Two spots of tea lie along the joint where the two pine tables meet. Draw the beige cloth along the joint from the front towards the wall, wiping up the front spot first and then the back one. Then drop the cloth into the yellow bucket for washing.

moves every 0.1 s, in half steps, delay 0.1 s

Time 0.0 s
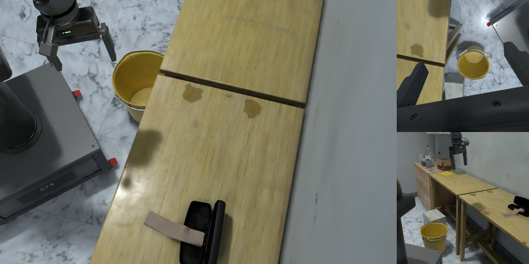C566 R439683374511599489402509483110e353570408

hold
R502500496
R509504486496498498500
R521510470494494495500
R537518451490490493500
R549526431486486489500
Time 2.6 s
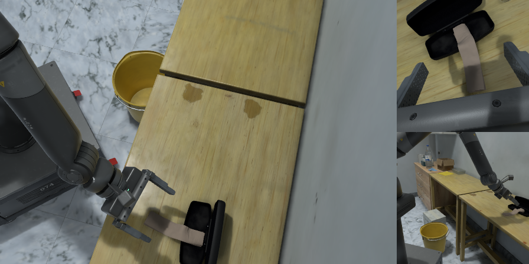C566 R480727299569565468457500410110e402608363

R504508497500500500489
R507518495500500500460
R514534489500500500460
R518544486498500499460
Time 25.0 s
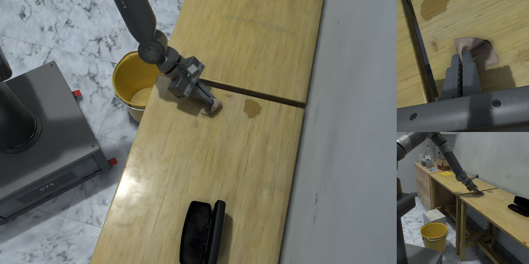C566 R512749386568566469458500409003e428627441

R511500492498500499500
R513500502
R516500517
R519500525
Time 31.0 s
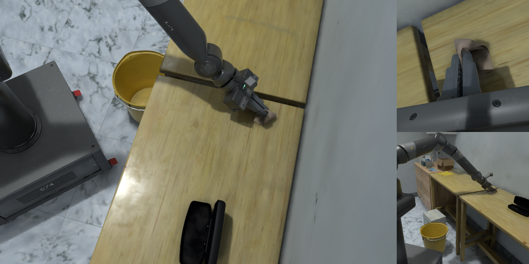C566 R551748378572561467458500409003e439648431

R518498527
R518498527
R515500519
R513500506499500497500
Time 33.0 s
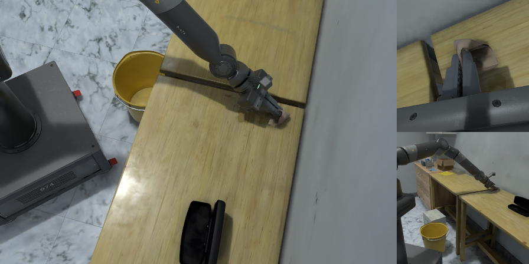C566 R560748378573560467458500409003e441657429

R516500517
R513500504
R508500488
R504500478
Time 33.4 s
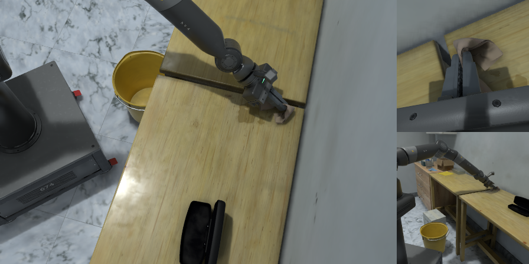C566 R564748382573559466458500409003e441660431

R503500470
R502498468
R503500470
R507500481
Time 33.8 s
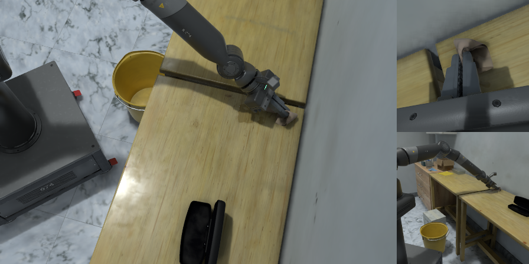C566 R565748376573559466458500409003e442661425

R511500496498500499500
R513498511
R513500515
R511496514
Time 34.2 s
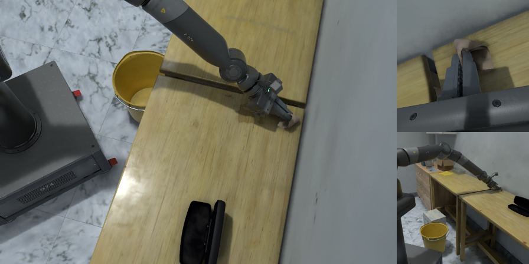C566 R567748375573559466458500409003e442663424

R507488508
R503478504
R498470499502500501500
R496466500
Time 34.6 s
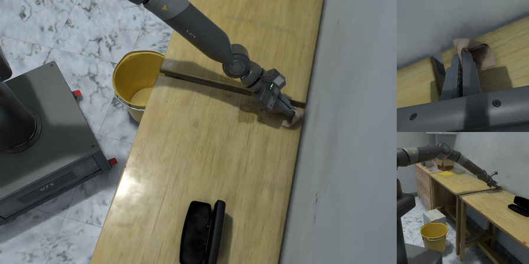C566 R569746377574559466458500409003e442663425

R490458502
R481452506501500503500
R465448508
R446452510502500505500
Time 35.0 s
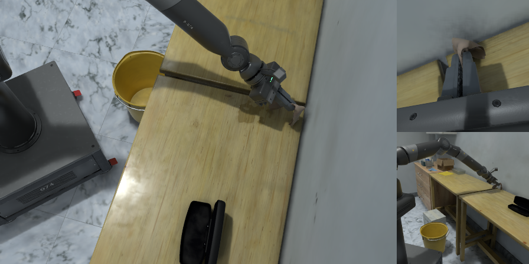C566 R566737378573559467458500409003e441653425

R424470514
R405488516502500505500
R396502517502502505500
R394506517502502505500
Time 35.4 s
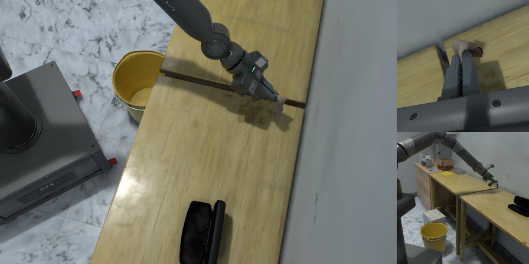C566 R551731380571562467459500409003e434635431

R394508517502500505500e465440523
R395508516502500505500
R395508516502500505500
R395508516502500505500
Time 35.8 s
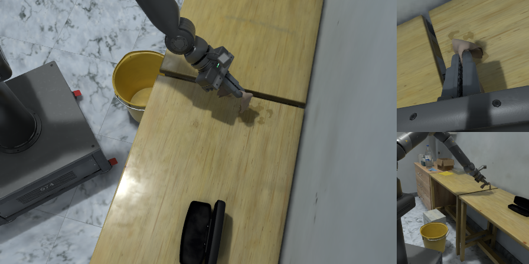C566 R528732384569565468458500409003e427622437

R395506516502500505500
R395508516502500505500
R395508516503500504500e467464513
R397506515503502504500e469466509
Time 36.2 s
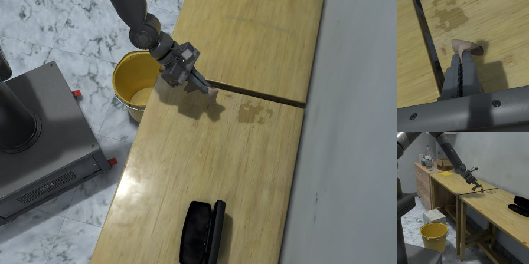C566 R505734387567567469459500409003e419613442

R406506515502502505500e472472511
R421506511e478480509
R446504507501500503500e486486506
R469502505e492492503
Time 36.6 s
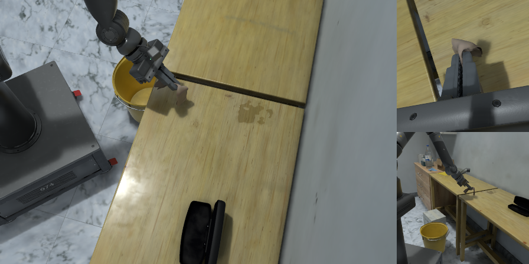C566 R485735390565570470458500409003e413607444

R486500502
R495500502
hold
hold
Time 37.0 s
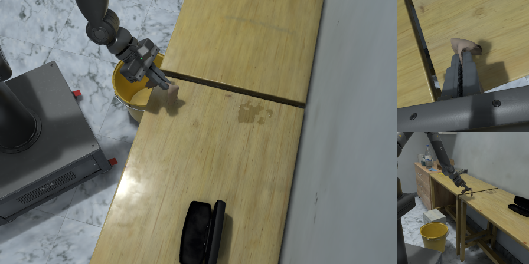C566 R481735391565570470458500409003e412606444

hold
hold
hold
hold
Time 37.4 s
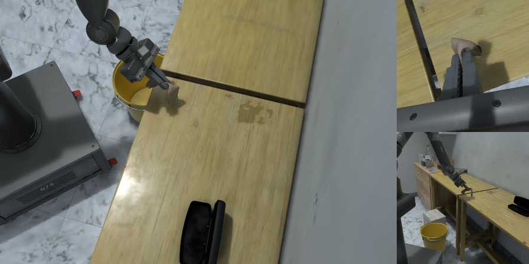C566 R481735391565570470458500409003e412606444

hold
hold
hold
hold
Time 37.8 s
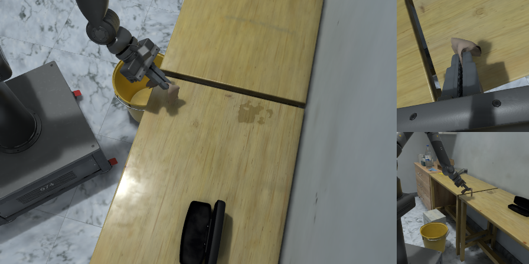C566 R481735391565570470458500409003e412606444

hold
hold
hold
hold
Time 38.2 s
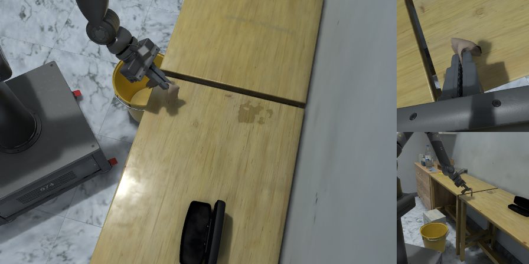C566 R481735391565570470458500409003e412606444

hold
hold
hold
hold
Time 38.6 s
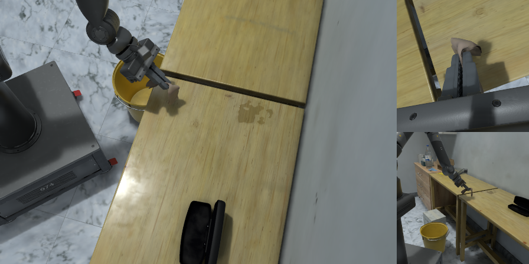C566 R481735391565570470458500409003e412606444

R510500498
R522502495
R542504491499500497500
R559508489
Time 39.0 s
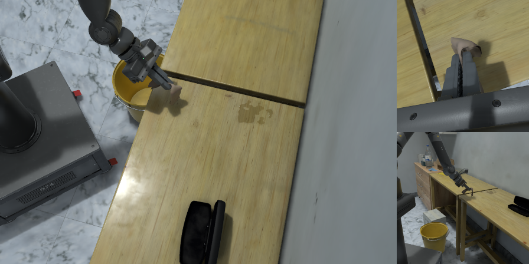C566 R483736391565570470458500409003e413606444

R574510485497500496500
R586510484497498496500
R590510484498498495500
R591510482498500495500
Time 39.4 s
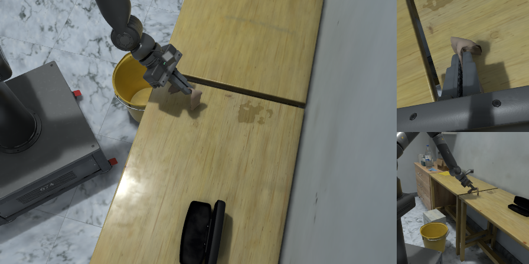C566 R498738388566568469458500409003e419613443

R587510485e534542481
R581514484497500496500e533542478
R565524489e530546488
R544534497499500497500
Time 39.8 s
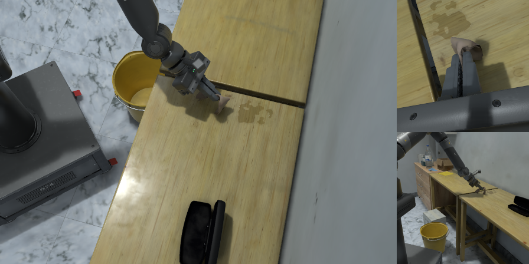C566 R517740384568566468458500409003e427623439

R529536505
R523532511
R524518518499500497500
R524506523
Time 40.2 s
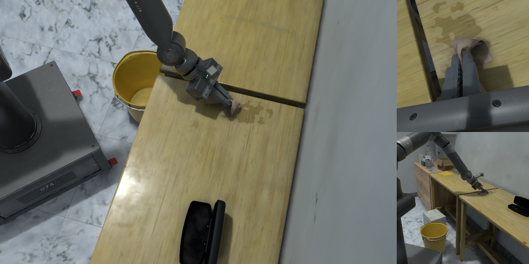C566 R525747385569565468458500409003e431633440

R524500529
R520500527
R515498520
R512498508
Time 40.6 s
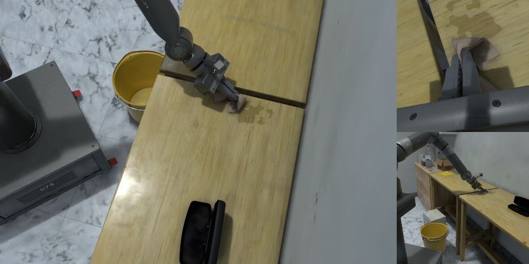C566 R530748390570564468458500409003e432637445

R509500491
R506500478
R503500470
R501498465
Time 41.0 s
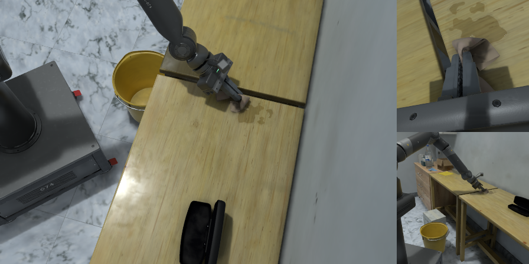C566 R532748389570564468458500409003e432638443

R501498465
R504500473499498497500
R508500488
R511500501
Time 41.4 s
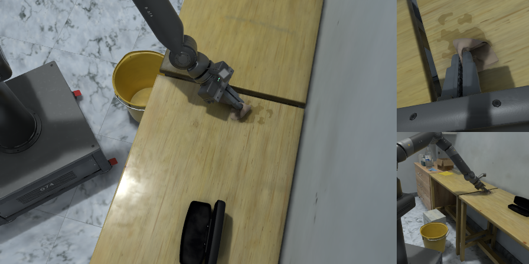C566 R533748383570564468459500409003e434637438

R515500516
R516500526
R518498531
R519498529
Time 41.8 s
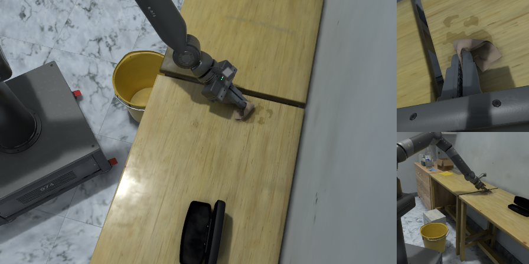C566 R536748385571563468459500409003e434639439

R517500519
R514500509
R509500491
R506498478
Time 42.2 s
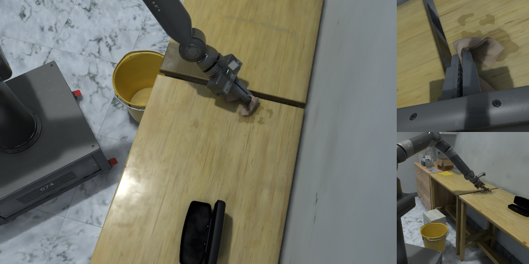C566 R539748390571563468459500409003e434642443

R502500468
R501500465499500497500e507496468
R500500467
R503500475
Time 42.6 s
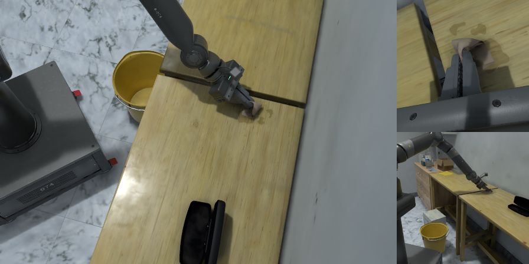C566 R540748384571563468459500409003e436642437

R507498486
R511500501
R515500516
R518500527
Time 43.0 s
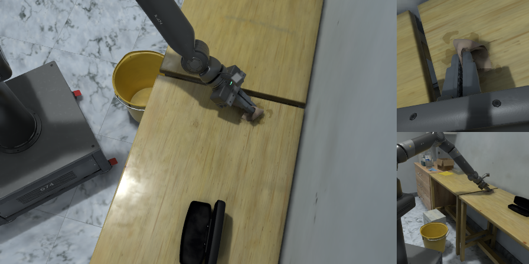C566 R542748381571562468459500409003e436642434

R519498529
R519498529
R516500521
R514500509
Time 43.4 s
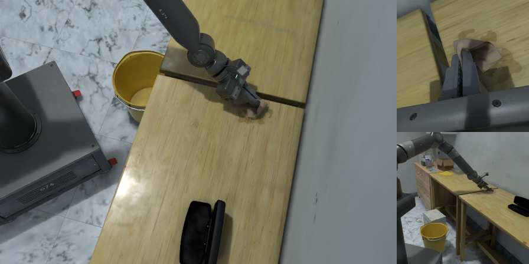C566 R545748386571562468459500409003e436645438

R508498493499500497500
R506498478
R502500468
R502500463
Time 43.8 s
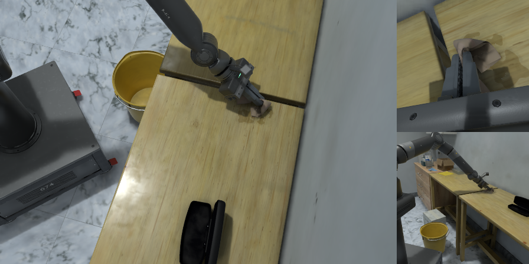C566 R548748386572561467459500409003e437647438

R501498465
R503500475
R506500487
R511500501
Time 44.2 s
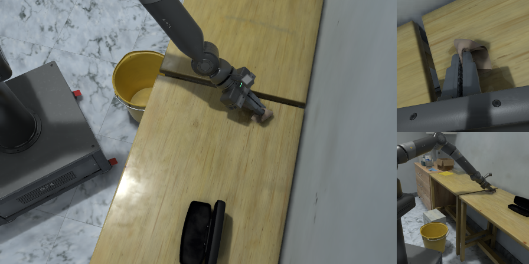C566 R548748379572561467459500409003e438647432

R515498514
R518500527
R518500531
R519500529498500499500
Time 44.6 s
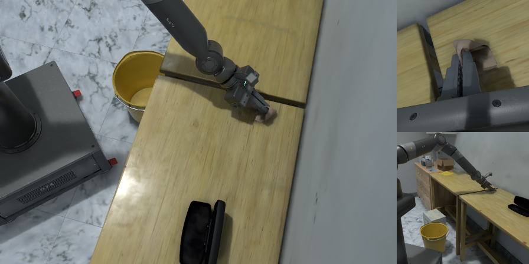C566 R551748381572561467459500409003e439649433

R517498519
R512500508
R510498494501500498500
R505498480
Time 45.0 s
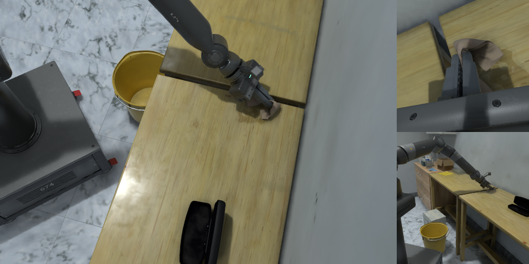C566 R555748385572561467459499409003e439652436

R501500470
R502500463
R503498466
R504498473
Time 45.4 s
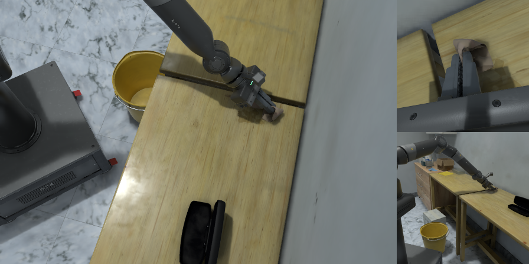C566 R556748380572561467458500409003e440652431

R508500488
R510500498498500499500
R515500516
R518500527
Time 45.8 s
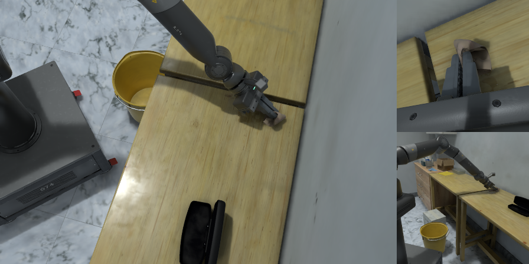C566 R557748376573560467458500409003e440653428

R518500531
R519498529
R517498519
R513500511501500498500
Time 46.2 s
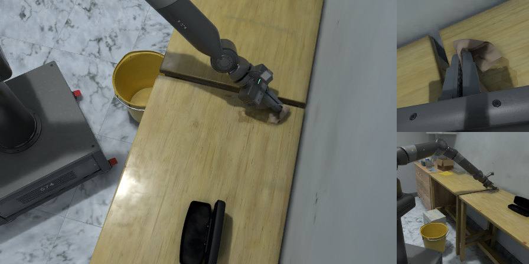C566 R561748383573560467459500409003e440657432

hold
R502500501
hold
hold
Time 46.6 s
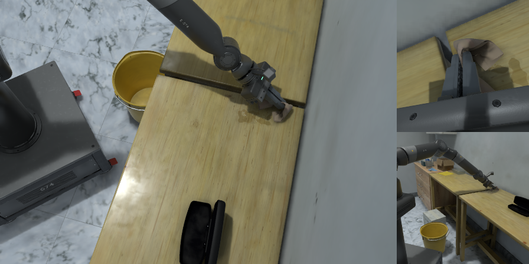C566 R563748384573560467459500409003e441659432

R500498487
R501498474498502499500
R501498465
R501500465
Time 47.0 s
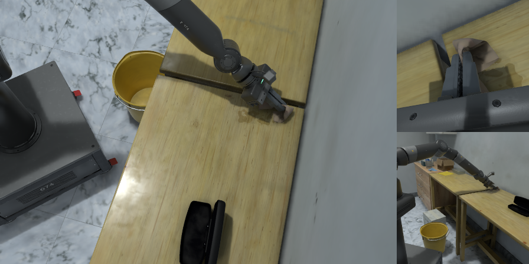C566 R563748381573559466458500409003e441659430

R501498465
R504498473
R508498488
R511500501
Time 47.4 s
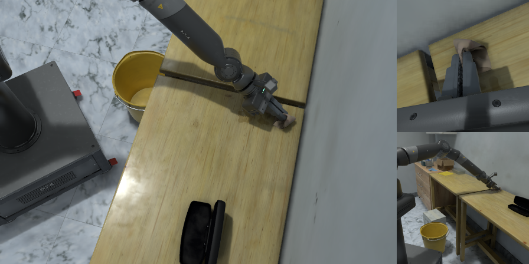C566 R564748374573559466458500409003e442659425

R515500516
R516500526
R517500524498500499500
R515500514
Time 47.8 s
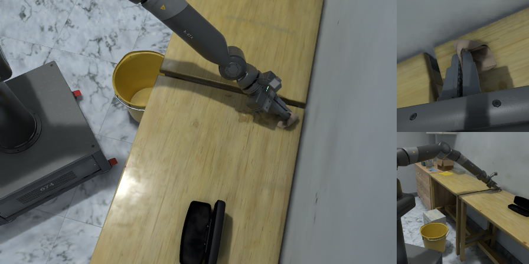C566 R566748377573559466458500409003e442662425

R510500507
R505498498
R504488497
R500478500
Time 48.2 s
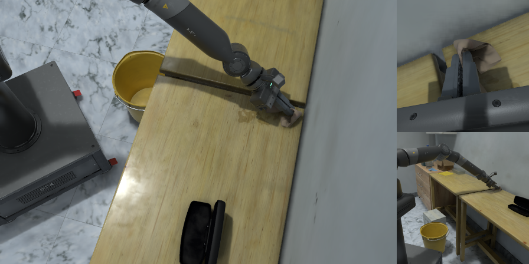C566 R569748379573559465458499409003e442665426

R499470502
R497468501502500501500
R492462503
R483454503501500503500
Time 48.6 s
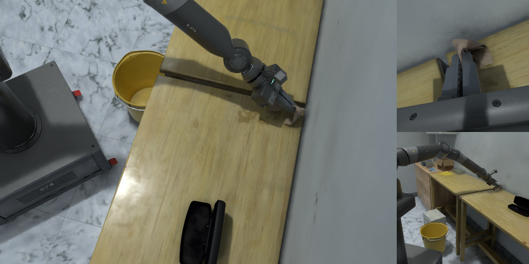C566 R569742379573559466458500409003e442660426

R469448505
R453452506503500504500
R430470506502500505500
R411488501
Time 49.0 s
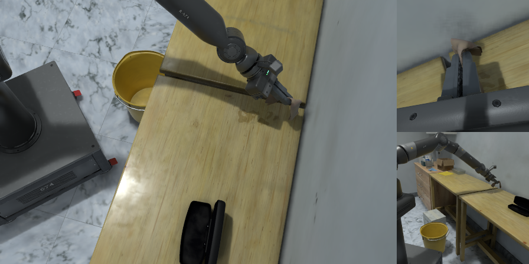C566 R562732380572560466458500409003e438646428

R402504501501500503500
R398510499502500505500e471436515
R397512501502500505500
R398512499502500505500
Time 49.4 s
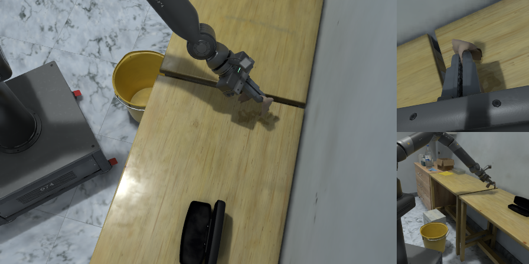C566 R542732380571562467458500409003e432630433

R409512500
R425508499501500503500
R449506500501500503500
R471504499
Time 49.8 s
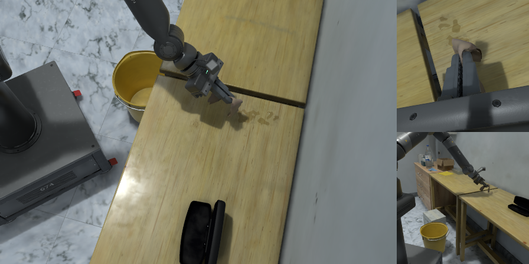C566 R522734380569564468458499409003e427621436

R487502500
hold
R500500500
hold
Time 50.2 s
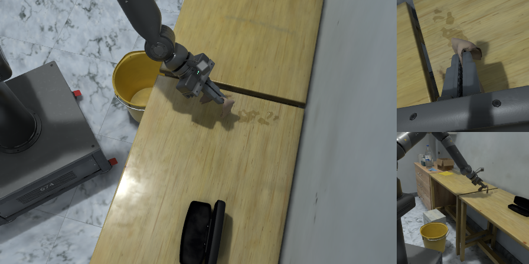C566 R518735380569565468458499409003e425620436

hold
hold
hold
hold
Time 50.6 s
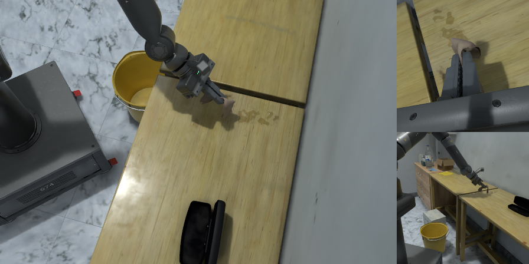C566 R518735380569565468458499409003e426620436

hold
hold
hold
hold
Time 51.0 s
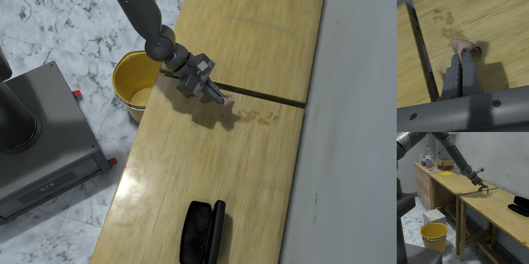C566 R518735380569565468458499409003e426620436

hold
hold
hold
hold
